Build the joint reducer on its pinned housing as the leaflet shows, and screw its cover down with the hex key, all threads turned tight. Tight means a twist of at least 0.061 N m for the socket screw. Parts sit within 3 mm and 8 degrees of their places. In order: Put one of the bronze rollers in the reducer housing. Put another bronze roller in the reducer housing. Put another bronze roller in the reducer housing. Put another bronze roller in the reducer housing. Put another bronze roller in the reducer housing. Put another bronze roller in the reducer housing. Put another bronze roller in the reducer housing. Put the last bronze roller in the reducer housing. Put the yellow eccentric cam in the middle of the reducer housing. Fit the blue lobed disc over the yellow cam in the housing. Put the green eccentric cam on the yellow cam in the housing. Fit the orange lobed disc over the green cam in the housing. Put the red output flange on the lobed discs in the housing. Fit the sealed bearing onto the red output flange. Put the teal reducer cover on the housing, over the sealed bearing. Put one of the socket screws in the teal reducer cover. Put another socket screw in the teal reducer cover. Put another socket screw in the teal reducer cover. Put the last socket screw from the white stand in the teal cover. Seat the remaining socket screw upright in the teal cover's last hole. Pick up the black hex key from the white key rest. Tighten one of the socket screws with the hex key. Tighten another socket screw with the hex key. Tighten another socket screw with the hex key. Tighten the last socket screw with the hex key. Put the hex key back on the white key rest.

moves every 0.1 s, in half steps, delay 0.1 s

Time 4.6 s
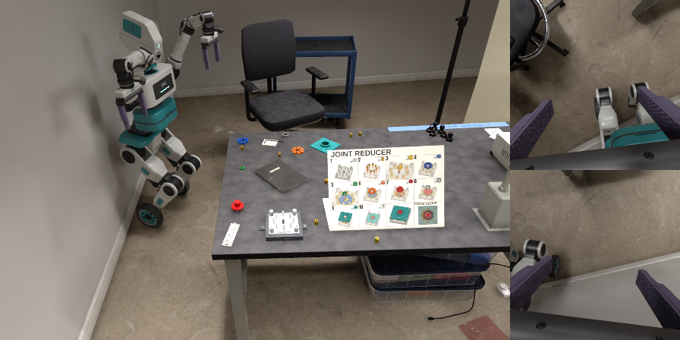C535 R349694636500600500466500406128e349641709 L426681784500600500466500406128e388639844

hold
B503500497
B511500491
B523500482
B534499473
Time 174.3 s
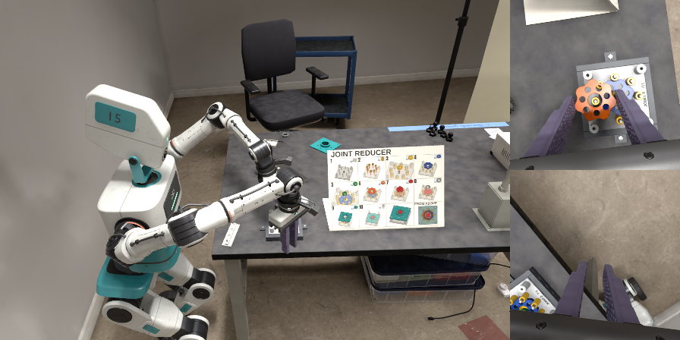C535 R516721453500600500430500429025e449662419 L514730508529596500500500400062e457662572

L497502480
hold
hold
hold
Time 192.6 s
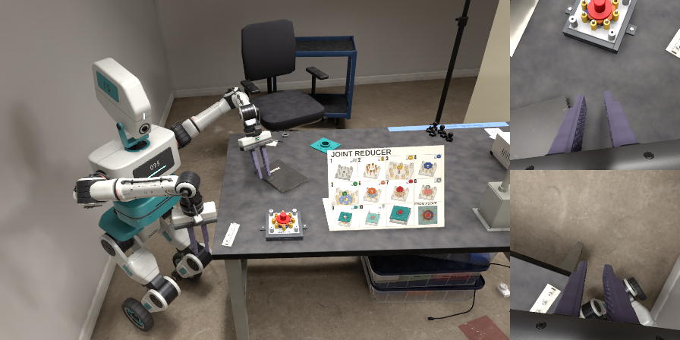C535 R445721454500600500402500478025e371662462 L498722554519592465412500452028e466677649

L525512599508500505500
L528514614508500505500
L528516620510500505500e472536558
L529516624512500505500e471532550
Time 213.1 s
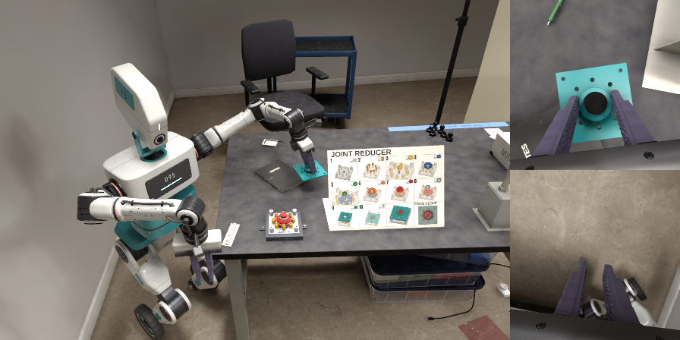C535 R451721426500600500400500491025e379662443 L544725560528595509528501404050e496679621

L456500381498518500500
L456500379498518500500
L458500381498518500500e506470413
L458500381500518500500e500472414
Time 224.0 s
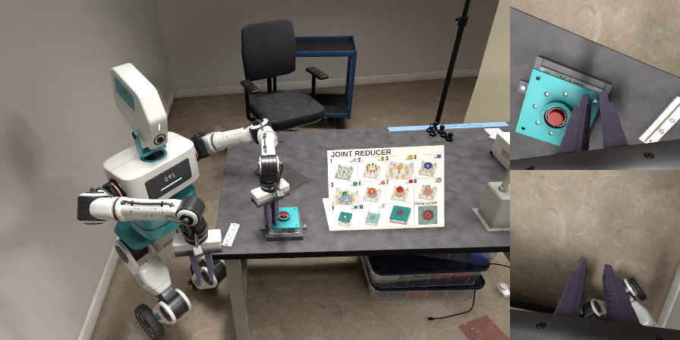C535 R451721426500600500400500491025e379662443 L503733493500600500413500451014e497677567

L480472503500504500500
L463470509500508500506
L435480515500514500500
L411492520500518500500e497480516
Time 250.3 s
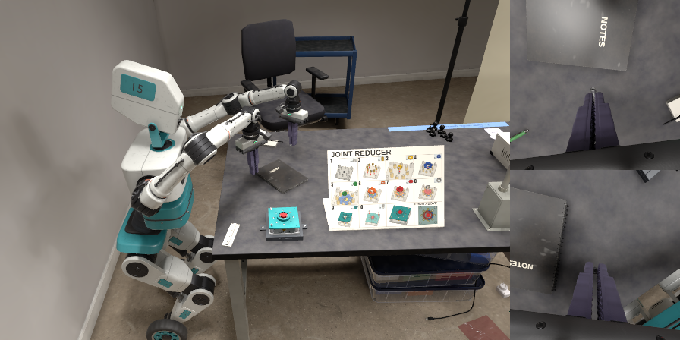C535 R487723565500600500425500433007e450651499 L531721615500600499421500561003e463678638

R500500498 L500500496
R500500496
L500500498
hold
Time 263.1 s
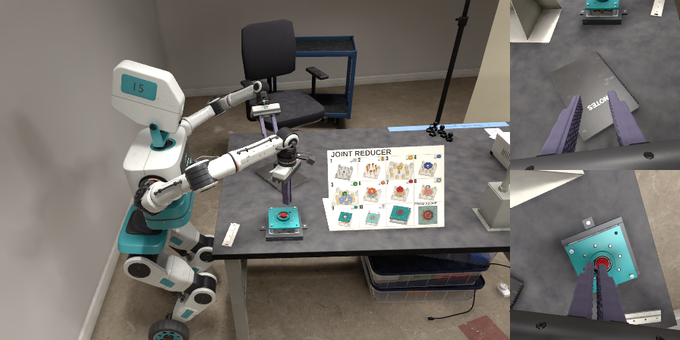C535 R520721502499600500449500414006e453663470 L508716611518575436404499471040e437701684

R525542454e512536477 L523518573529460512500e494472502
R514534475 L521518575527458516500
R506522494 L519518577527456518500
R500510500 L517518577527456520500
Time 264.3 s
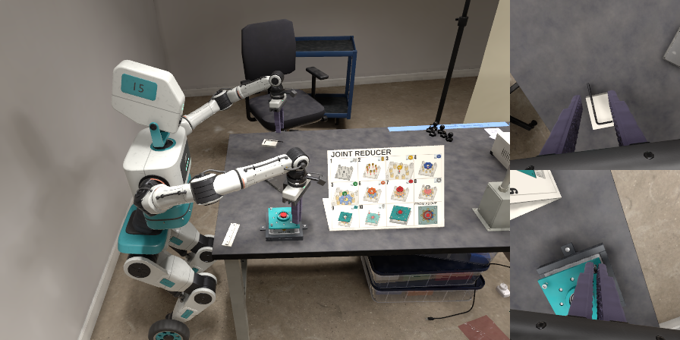C535 R525730493500600500450500413006e455668467 L518726658501600499469499405040e450688670

hold
hold
hold
hold
hold
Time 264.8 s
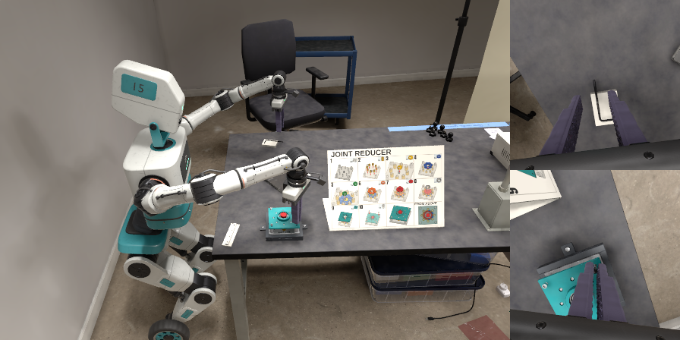C535 R525730493500600500450500413006e455668467 L519727659500600500470500404040e450687669

R500502500
R500504500
R500506500
R500508500
R500510500
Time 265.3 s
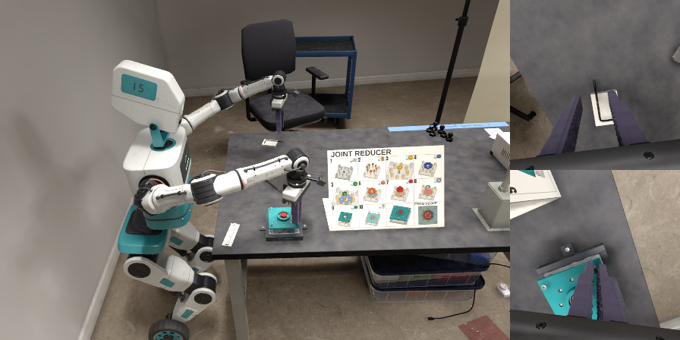C535 R525731493500600500450500413006e455669466 L519727659500600500470500404040e450688669

R500510498
R500508498
R500504500500500500510
R500502500500500500508
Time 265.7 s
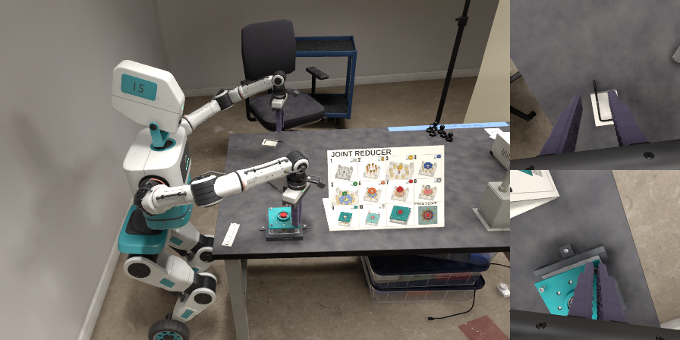C535 R525733493500600500450500413006e455669466 L519727659500600500470500404040e450688669

hold
hold
hold
hold
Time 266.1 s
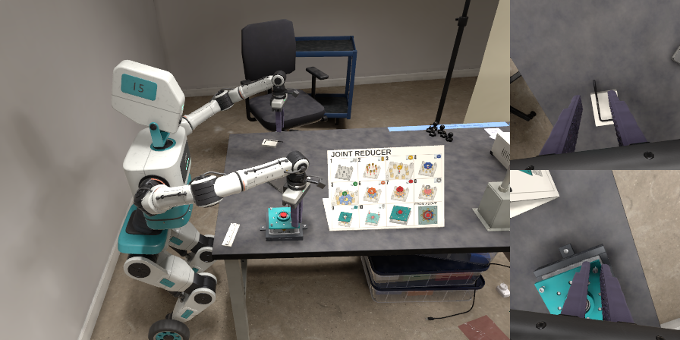C535 R525733493500600500450500413014e455669466 L519727659500600500470500404040e450688669

hold
hold
R500490500 L500514500e492500507
R500478500 L498528500
R500462502 L498538500
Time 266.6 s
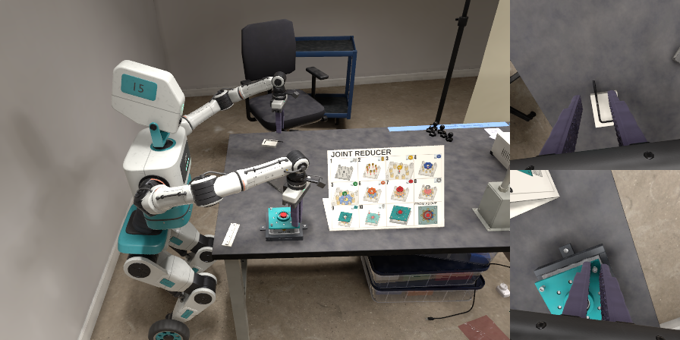C535 R525731493500600500450500413014e455669466 L519730659500600500470500404040e449688670

R500452502 L500544500
R500456500 L500538500
R500468500 L500526500
R500484500 L500512500
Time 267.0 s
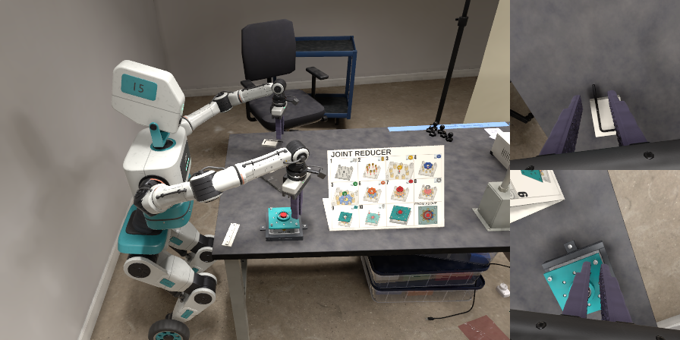C535 R525721493500600500450500413014e455666469 L519738659500600500470500404040e448692673

L500504500
hold
hold
L500504500500500500484
L500512500
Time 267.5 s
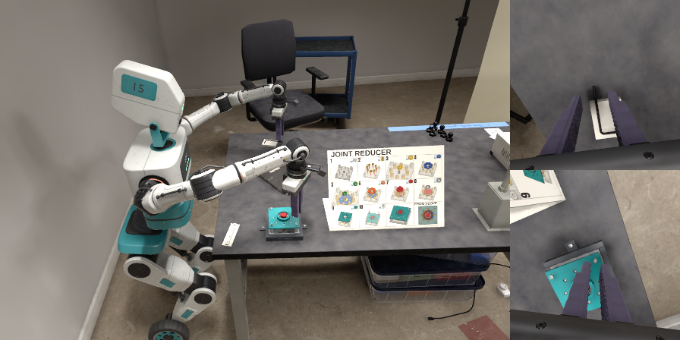C535 R525721493500600500450500413014e455666469 L519738659500600500470500404040e448693673

L500520500
L500526500
L500526502
L500524502
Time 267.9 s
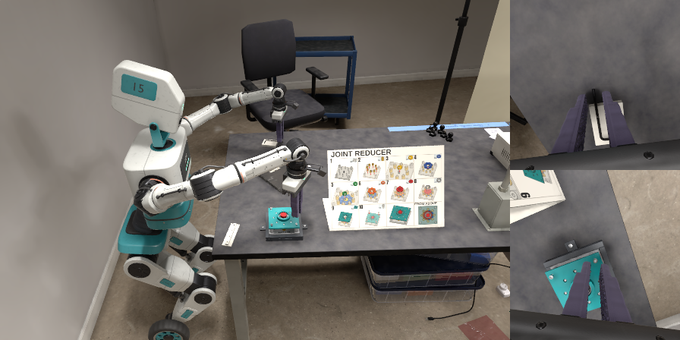C535 R525721493500600500450500413014e455666469 L519744659500600500470500404024e448695674

L500516500
L500508498
L500504500
hold
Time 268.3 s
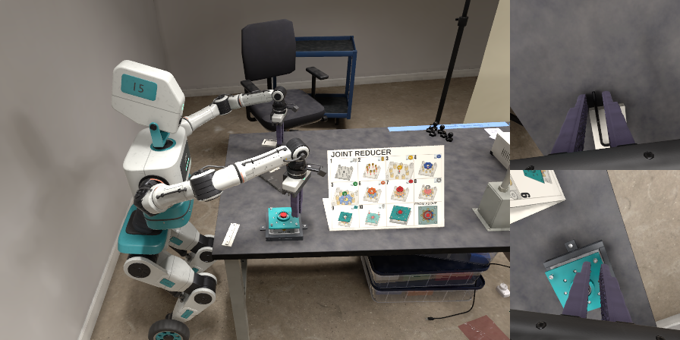C535 R525721493500600500450500413014e455666469 L519746659500600500470500404024e447696675

L500500500
L500500500500500500476
hold
hold
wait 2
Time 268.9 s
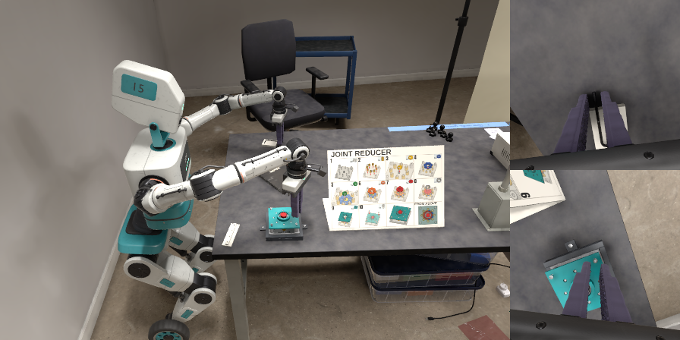C535 R525721493500600500450500413014e455666469 L519746659500600500470500404004e447696675

hold
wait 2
L500488500
L500472500
L500452498
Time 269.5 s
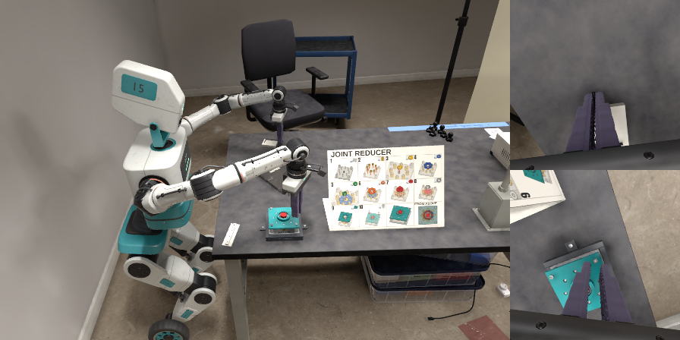C535 R525721493500600500450500413014e455666469 L519743659500600500470500404003e448695674

L500434498
L498424496500498502500
L495426488502494504500e512450471
L488442467503488510500e512446465
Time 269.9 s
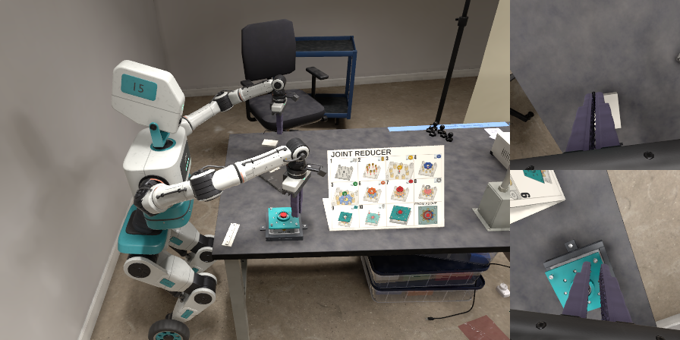C535 R525721493500600500450500413014e455666469 L518728658498600500472500404003e450687669

L476462444503478518500e517452455
L464484418504468528500e522454442
L459496397502460534500e523452430
L456500389500458536500e521452420
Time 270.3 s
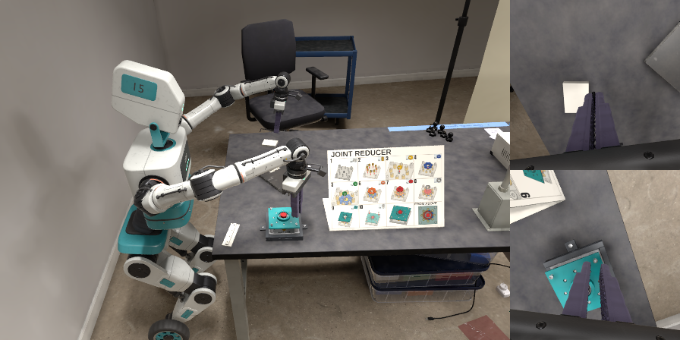C535 R525721493500600500450500413014e455666469 L511723640479598500495499400003e454676657

L456500387498458534500e519460421
L456498387494458534500e515470425
L458496387490458535500e513482431
L460496386488458533500e511496455
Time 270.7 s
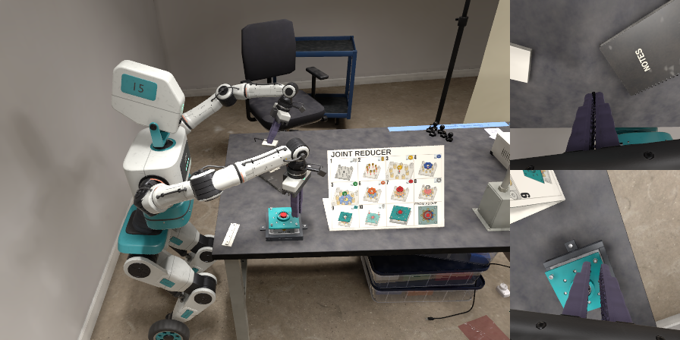C535 R525721493500600500450500413014e455666469 L501722615456589487528500404003e458669640

L462496388486460531500e509516489
L462496390484462529500e509530519
R500498502 L462496392480460529500e507534538
R498488504 L464494392478460528500e505538546
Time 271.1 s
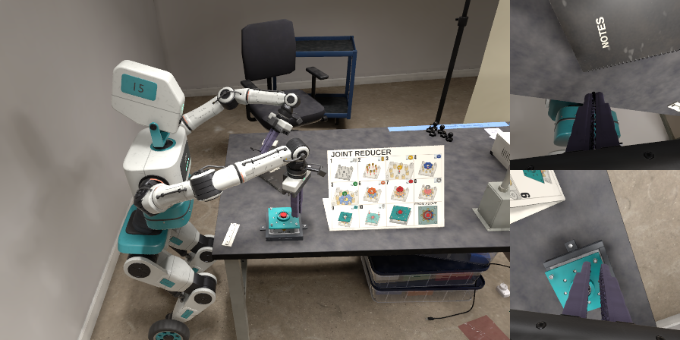C535 R525721493500600500450500413014e455666469 L493722591445575463555500417003e460673641

R495474512500498500500 L468492392478462526500e502548552
R486456533500496500500 L473488394475462522500e504554552
R478442554500494500522 L477488395475462520500e498560552
R469434574498490500500e491462541 L479486397473462520500e497568548
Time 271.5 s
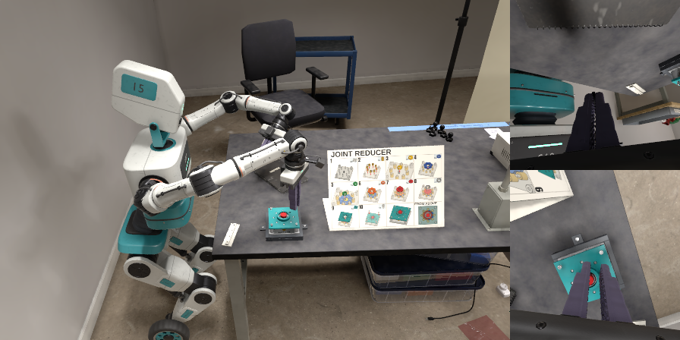C535 R522712500500600500453500412014e454662473 L487720567447557437577500436003e460684651

R464430587500488500500e489460549 L481486397473462518500e497574542
R462430591500486500500e492466553 L485488401471464514500e496578536
R460432591500484500500e492470557 L489488405471464512500e496582528
R454434591500480500500e490470557 L496486414471462510500e493582521
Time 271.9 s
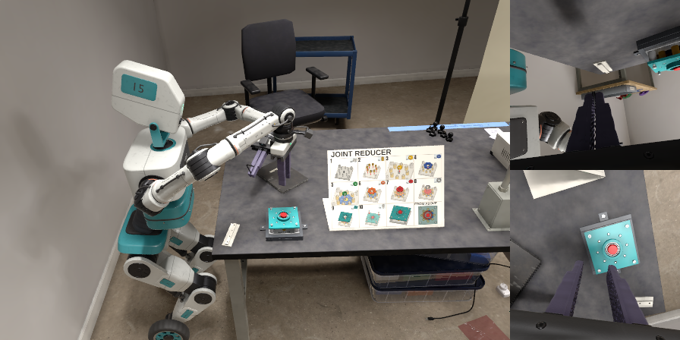C535 R514696520501600500462500407036e452654485 L483718545461537416591501458003e460700658

R450438590500474502500e488474557 L505484431470462508500e487580519
R446444590500466502500e488476557 L522476468470464506500e478578528
R446454590502462500500e486480553 L539470509470464504500e467576538
R451470578502464500500e489488541 L549468543470466502500e457574543
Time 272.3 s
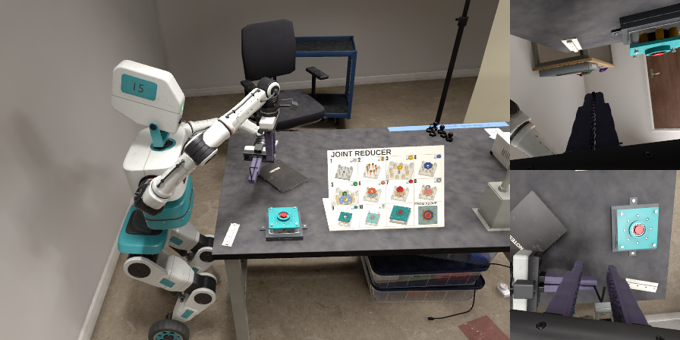C535 R502684540500600500486500401036e448648497 L487713537485516402599500485003e456717663

R460490561500468500500e494494526 L552468557474470500500e455568539
R478506536500480500500e499496510 L541476547482478499500e464552525
R491512517500490502500e498500498 L526484530488486501500
Re500502496 L515492513
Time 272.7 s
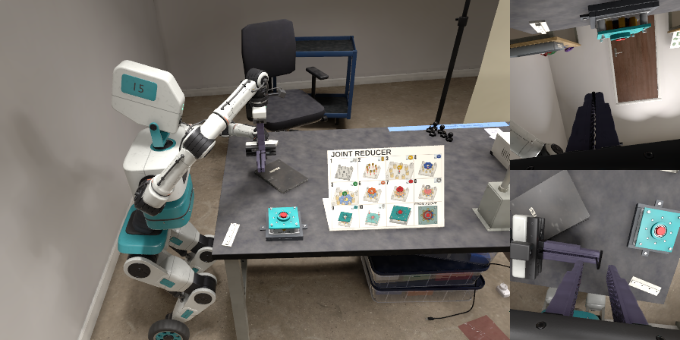C535 R496684549500600499503499400036e448647501 L496708547502501400600500502003e448727670

R500502500 L504498504498498500500
hold
hold
R500508500500500500482
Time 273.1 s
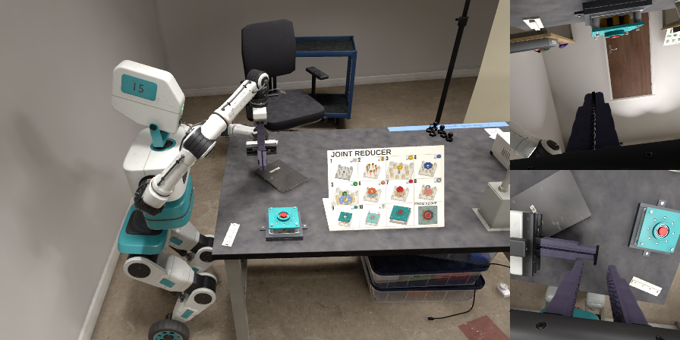C535 R496684549500600500503500400036e448648501 L496707547503500400600500503003e447728670

R500516500
R502524500
R502532500
R500534500
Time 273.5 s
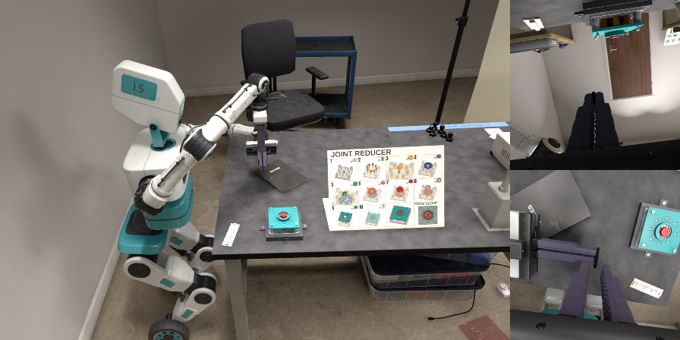C535 R496689549500600500503500400018e449649498 L496708547503501400600500503003e447728670

R500530500
R500522500
R500512500
R500504500
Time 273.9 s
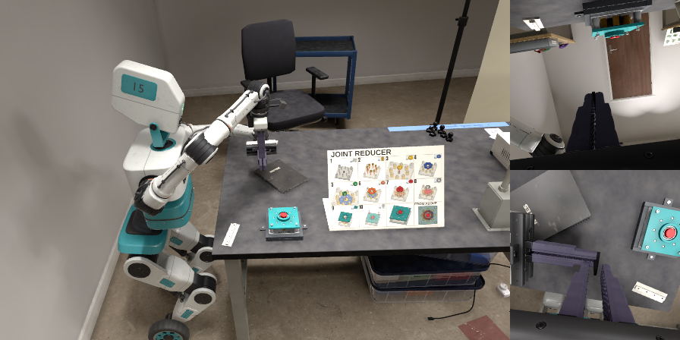C535 R496694549500600500503500400018e450650495 L496708547503501400600500503003e447728670

hold
R500500500500500500482
hold
R500502500
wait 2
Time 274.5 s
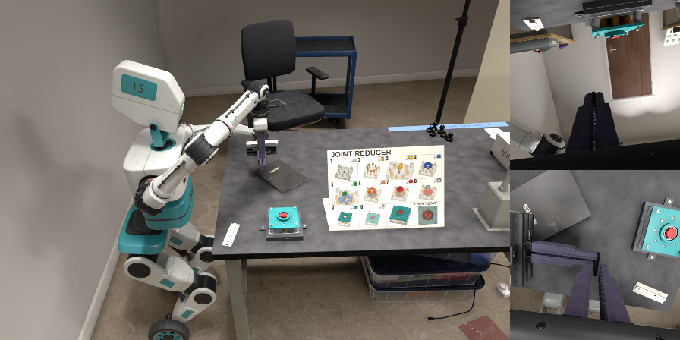C535 R496694549500600500503500400004e450650495 L496708547503501400600500503003e447728670

hold
hold
hold
L500500500500500500533
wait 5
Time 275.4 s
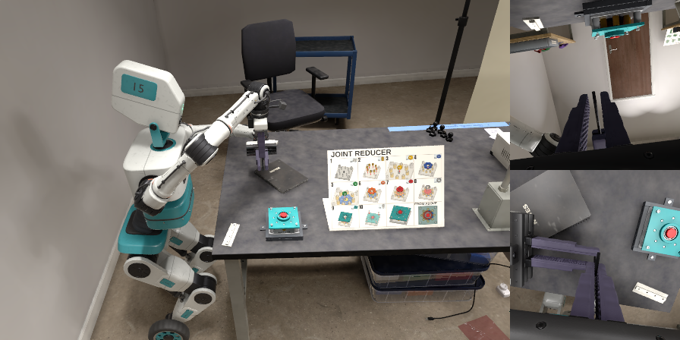C535 R496695549500600500503500400003e450650495 L496708547503500400600500503036e447728670

hold
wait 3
R500494500
R500500498502492500500
R501562492500452500500e512518465
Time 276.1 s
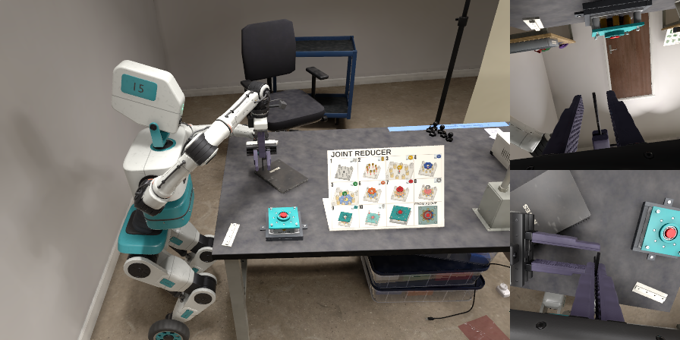C535 R496694549500600500506500400003e450650494 L496708547503500400600500503036e447728670

R505620484500412500500e528542440 L500500500
R506592472500394500500e526546440
R505530462502390500500e513534453
R505502450500390500500e507528455
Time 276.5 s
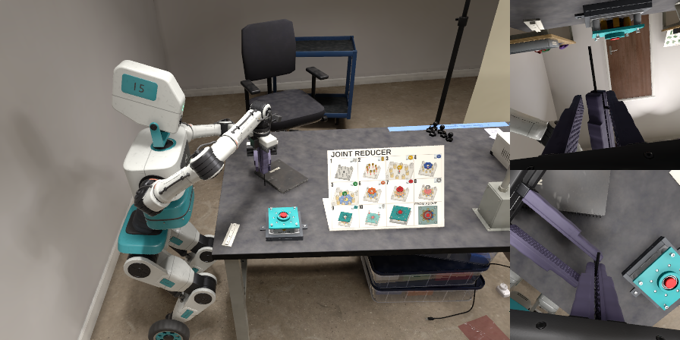C535 R497711543500600501573500431003e454658482 L496708547503501400600500503036e447728670

R508504441498390500500e505528454
R510504435498390500500e503528454
R508500437498390500500e499528458
R508498439500390500500e497526460
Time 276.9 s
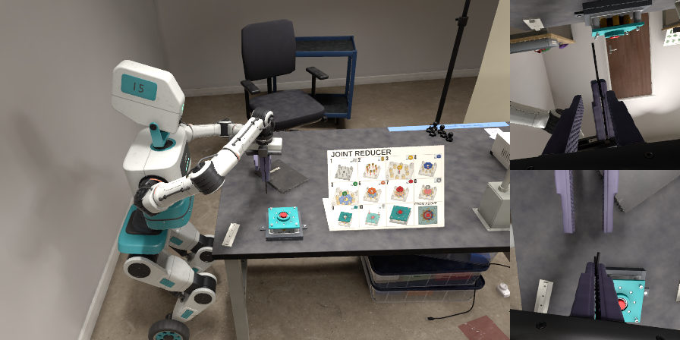C535 R499711530500600500600500509003e455665472 L496708547503501400600500503036e447728670

R510498441500390500500e493520462
R508500447500390498500e488508469
R507502455498390498500e488508475
R504504468498388498500e491502483
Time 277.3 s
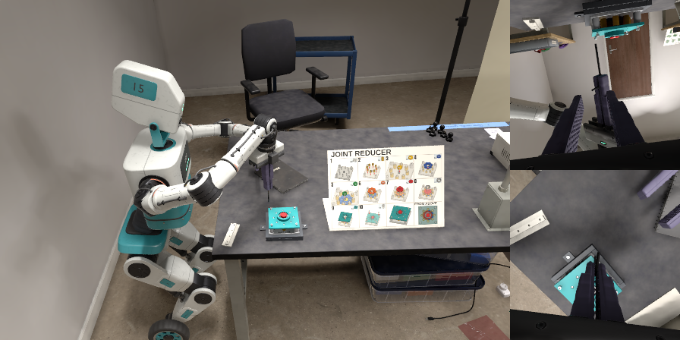C535 R501712518500600500559500581003e453668465 L496708547503501400600500503036e447728670

R503508480500388500500e495504486
R501510492500390500500e501510492
R502512498500398500500e508516495
R500508500500436500500
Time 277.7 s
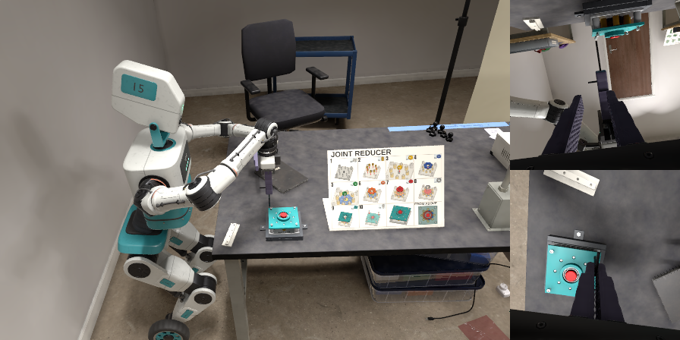C535 R502714515500600500481500598003e453670463 L496708547503501400600500503036e447728670

hold
hold
R500500500500500500500
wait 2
R506502504
R510504505
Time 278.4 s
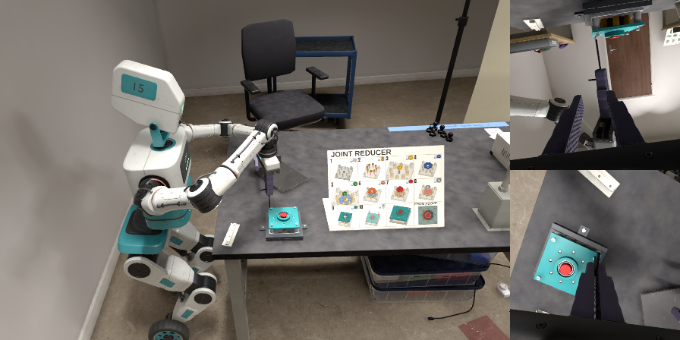C535 R502714515500600500471500596003e454671463 L496708547503501400600500503036e447728670

R506506504
R502504500
R500504498
R498506500
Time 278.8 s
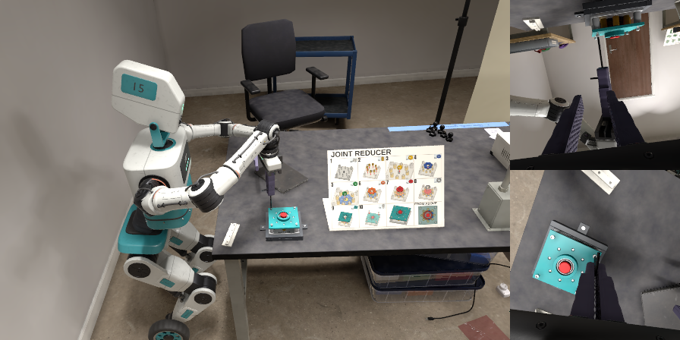C535 R503715516500600500471500596003e454671463 L496708547503501400600500503036e447728670

R500506500
R500506500
hold
hold
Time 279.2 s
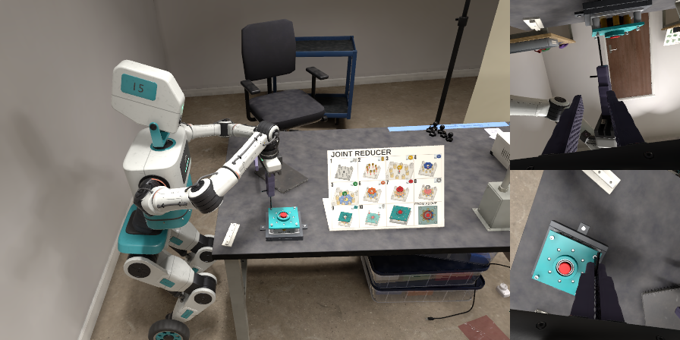C535 R503716516500600500471500596003e454672463 L496707547503501400600500503036e447728670

R500502500500546500500
R500502500500592502500e492486503
R500500500500608502500
R500500500500608500500
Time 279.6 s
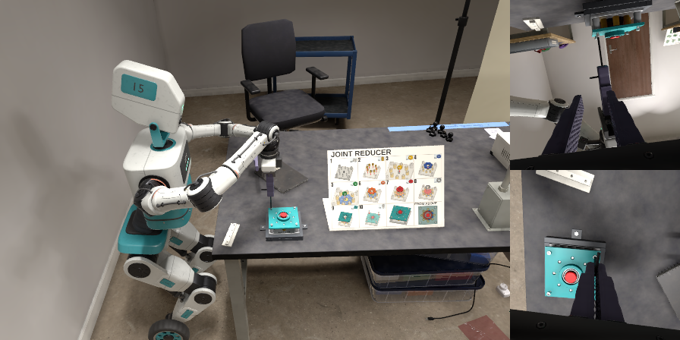C535 R503716516500600500526500596003e453669463 L496708547503501400600500503036e447728670

R498500500500608500500e490484501
R500500500500608500500
R500502500500608500500e492482505
R500502500500608500500
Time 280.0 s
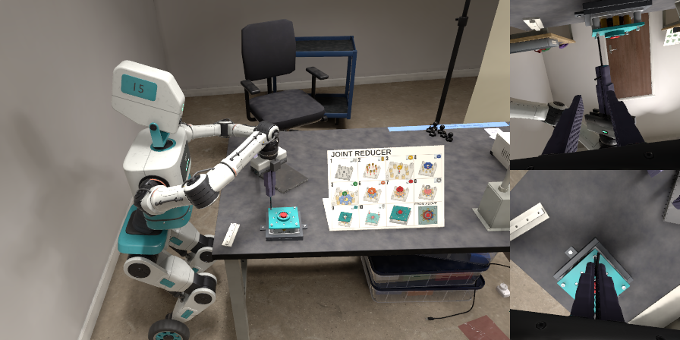C535 R503716515500600500589500545003e451666463 L496707547503501400600500503036e447728670

R498500500500608500500e490482505
R500500500500608500500
R500500502500608500500e490482505
R500502502502608500500
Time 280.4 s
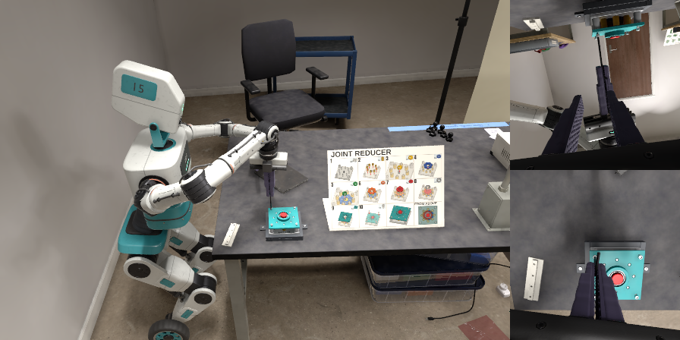C535 R502716515500600499594500465003e449662464 L496708547503501400600500503036e447728670

R500502502502608500500e488480507
R500502502502608500500
R500502502500608500500e489480509
R500502502500608500500
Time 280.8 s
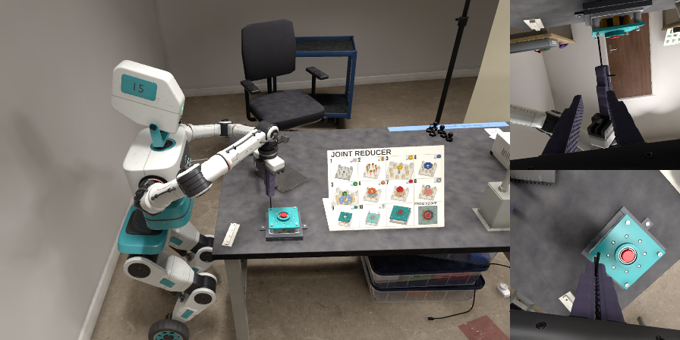C535 R502716516500600499537499407003e446658466 L496707547503501400600500503036e447728670

R500502502502608500500e487480511
R500502500502608500500
R500502500502608500500e496492504
R500500502500608500500
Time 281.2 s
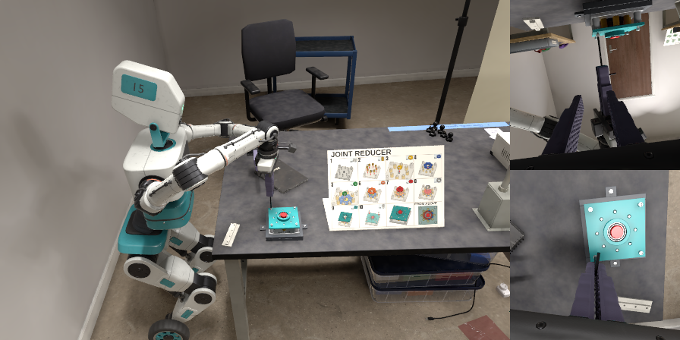C535 R502716516500600500456500410003e444654468 L496707547503501400600500503036e447728670

R500500502500608502500e502502500
R500502500502608500500e506508496
R500502500502608500500
R500500500502608500500e500500500
